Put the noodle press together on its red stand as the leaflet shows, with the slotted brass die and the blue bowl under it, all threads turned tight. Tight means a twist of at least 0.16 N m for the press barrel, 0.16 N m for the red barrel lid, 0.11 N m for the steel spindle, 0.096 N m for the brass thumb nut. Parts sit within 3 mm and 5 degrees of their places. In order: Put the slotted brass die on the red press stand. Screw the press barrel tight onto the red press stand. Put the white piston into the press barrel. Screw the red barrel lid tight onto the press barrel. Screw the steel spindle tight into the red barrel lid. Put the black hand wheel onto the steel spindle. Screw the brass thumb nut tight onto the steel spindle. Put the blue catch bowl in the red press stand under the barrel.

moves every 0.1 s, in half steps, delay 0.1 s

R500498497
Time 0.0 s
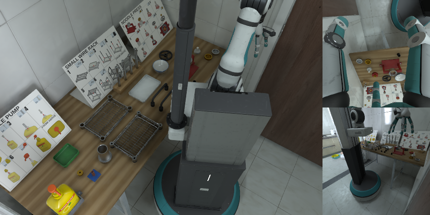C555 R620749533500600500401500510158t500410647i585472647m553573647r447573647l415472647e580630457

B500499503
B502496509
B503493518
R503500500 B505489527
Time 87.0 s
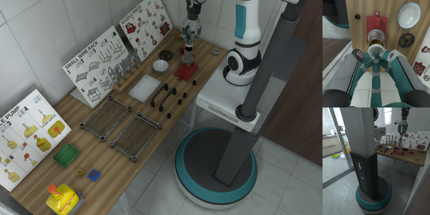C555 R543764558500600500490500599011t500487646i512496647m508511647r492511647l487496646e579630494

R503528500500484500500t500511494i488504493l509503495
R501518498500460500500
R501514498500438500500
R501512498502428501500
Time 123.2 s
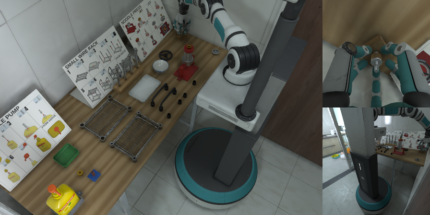C555 R539815642500600500437500578042t500471647i527491647m517523647r483523647l472491647e567708554

Rt500505500i496502500m497496500r503497500l505502500
Ri495502500r503496500l506502500
Rt500505500i495502500m497496500r503496500l506502500
Rt500505500i495502500m497496500r503496500l506502500
Rt500505500i495502500m497496500r503496500l506502500
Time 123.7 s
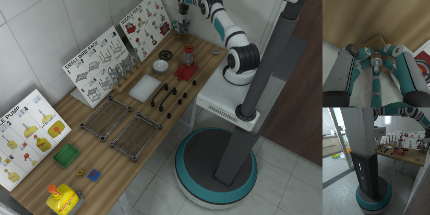C555 R539815642500600500437500578031t500477647i522493647m514519647r486519647l479493647e567708554

Rt500505500i494501500m497496500r503496500l506502500
Rt500505500i494501500m497496500r503496500l506502500
Rt500506500i496501500m497495500r503496500l502501499
Rt500502499i497501499m499498499r501499499l504501498
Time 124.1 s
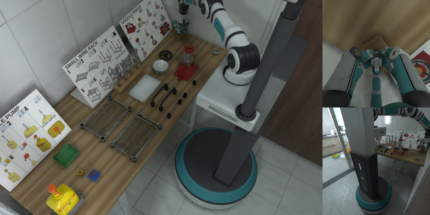C555 R539815642500600500437500578022t500482647i518494648m512516648r489516647l483495648e567708554

Rt500505497i491503495m495493496r505494496l510503495
Rt500510494i484505491m491488491r509488492l517505491
R501496498t500514492i480506487m488484488r511484489l521506487
R501480498
R501458498i481506488
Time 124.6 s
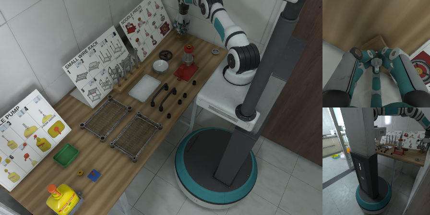C555 R539815642500600500437500578019t500484647i517495647m510515647r490514646l484495647e567708554

R501436496500498500500l520506488
R502426491500496500500m490484489
R501426470500478500500
R501434444500454500500
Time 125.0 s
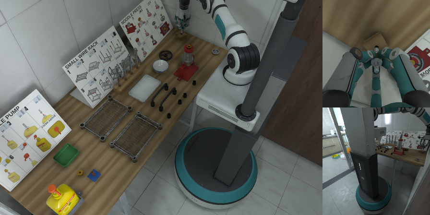C555 R539804641500600500436500577018t500484647i516495647m510515647r490514646l484495647e567698553

R502436424500436500500
R505432409500424500500
R505428399500414500500
R506428394498410499500
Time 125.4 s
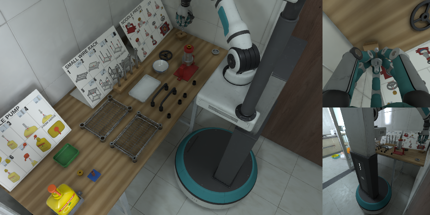C555 R540790626500600501409499541018t500484647i516495647m510515647r490514646l484495647e568673544

R504430393498410499500
R503430394498410499500
R505428396498410499500
R505428396498412499500
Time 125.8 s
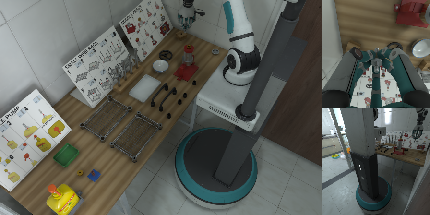C555 R541775604500600501403500475018t500484647i516495647m510515647r490514646l484495647e571650527

R504432393498410499500
R506438391497408500500
R506448391497412500500
R505466396498418499500
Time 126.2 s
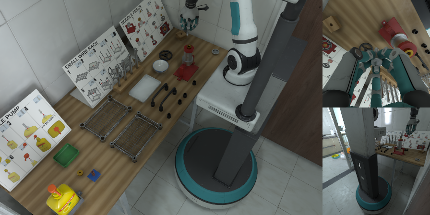C555 R542761580500600501441500419018t500484647i516495647m510515647r490514646l484495647e576635507

R503482410498430499500
R503492433498448499500i481505489r512486490l519507488
R502496456497466500500
R502498478
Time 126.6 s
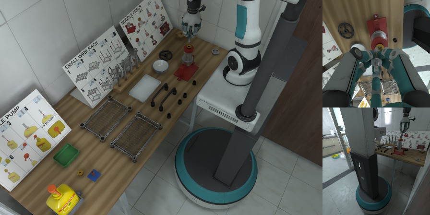C555 R543756561500600501489501401018t500484647i516495647m510515647r490514646l484495647e581629492

hold
R502498501500500500500
hold
hold
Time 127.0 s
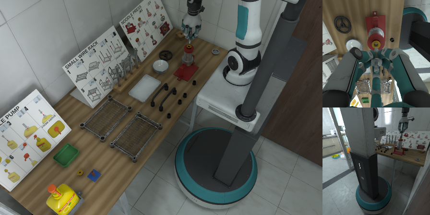C555 R543756558500600500496500400018t500484647i516495647m510515647r490514646l484495647e582628490

hold
hold
R503500500
hold
hold
R502498501
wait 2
R503512500
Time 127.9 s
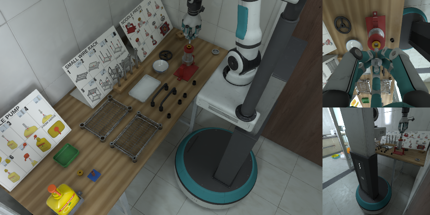C555 R543756559500600500496500400018t500484647i516495647m510515647r490514646l484495647e581628490

R502528501m490483489r511486489l520506488
R500530500500488500500
R500524500500474500500
R500518500500460500500
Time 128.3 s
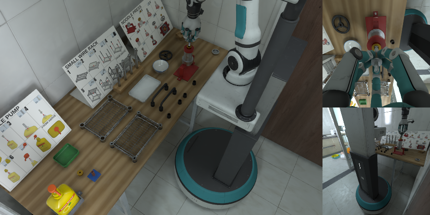C555 R543762559500600500502500400018t500484647i517495647m511514647r490514646l485495647e580629493

R501514498500450500500
R501518498502460501500
R503526500502478501500
R503528500500492500500
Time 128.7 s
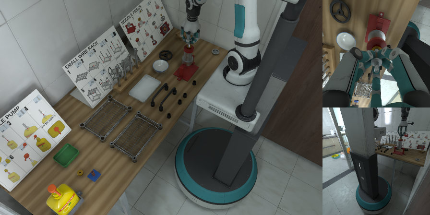C555 R543767559500600500531500405018t500484647i517495647m511514647r490514646l485495647e578631496

R503526500
R501516498
hold
hold
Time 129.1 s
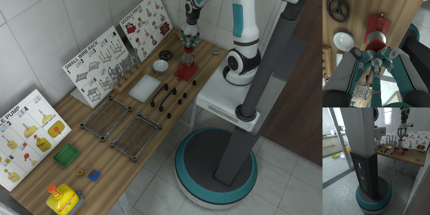C555 R543771559500600500533500406018t500484646i517495647m511514647r490514646l485495647e576632500

R503500500500534500500
R503500500500568500500r510486490l519505488
R503500500500590500500
R503500500499600502500
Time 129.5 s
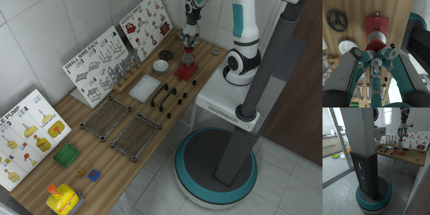C555 R543771559500600500500500400018t500484647i517494647m511514647r490514646l485495647e576632500

R503500500499604502500
R503500500500604500500
R503500500500604500500
R503500500500604500500
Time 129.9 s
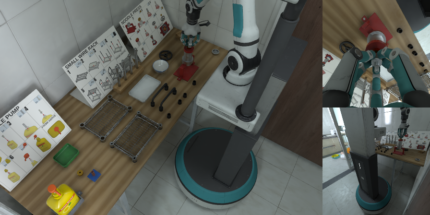C555 R543771559500600500430500429018t500484647i517494647m511514647r490514646l485495647e576632500

R503500500500606500500
R503500500500606500500
R503500500500604500500
R501500498500604500500
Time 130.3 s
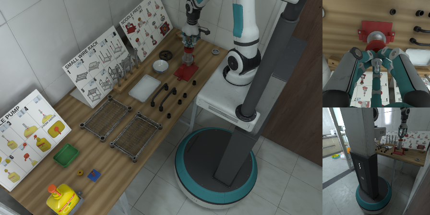C555 R544771559500600500400500500018t500484646i517494647m511514647r490514646l485495647e576632500

R501500498500604500500
R501500498500604500500
R501500498502606501500
R501500498502606501500
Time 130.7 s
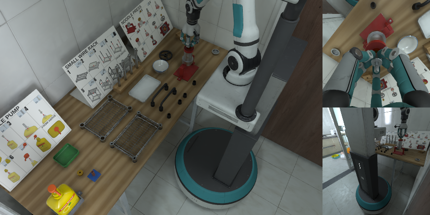C555 R544771559500600500429500571018t500484647i517494647m511514647r490514646l485495647e576632500

R501500498500604500500i481507489r509486491l519504489
R501500498500604500500
R501500498500604500500
R501500498500606500500
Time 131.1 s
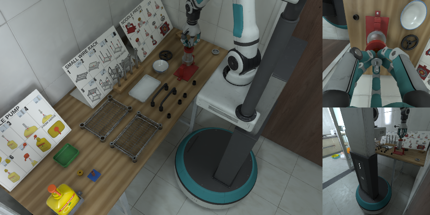C555 R544771559500600500501500600018t500484647i517495647m511514647r490514646l485495647e576632500

R501500498500606500500
R501500498502604501500
R501500498502604501500
R500500500500604500500
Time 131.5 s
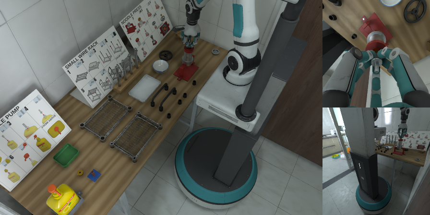C555 R543771558500600500571500570018t500484647i517495647m511514647r490514646l485495647e576632500

R500500500500604500500
R500500500500606500500
R500500500500606500500
R502500501500604500500
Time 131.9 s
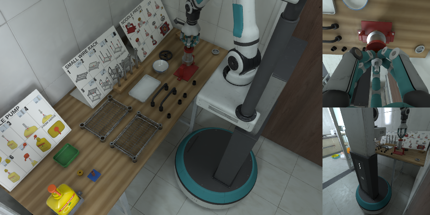C555 R543771559500600500600500498018t500484646i517495647m511514647r490514646l485495647e576632500

R502500501500604500500
R502500501500604500500
R502500501502586501500
R501500498502544501500
